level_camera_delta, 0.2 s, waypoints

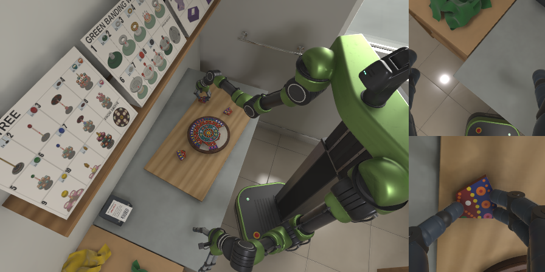R -6 1312 1093, 0 100 0, 97 0 -23, 31, tips 0 -24 145, 12 23 147, -12 26 147. L -14 1042 115, -56 82 -13, -22 0 98, 126, tips 0 75 145, 12 -74 147, -12 -74 147. Base. Camera 1357, 0 86 51, 100 0 0

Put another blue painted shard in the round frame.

R500485500500500500485t500509497i500492498m500492498 L500500500500500500500 B500500500
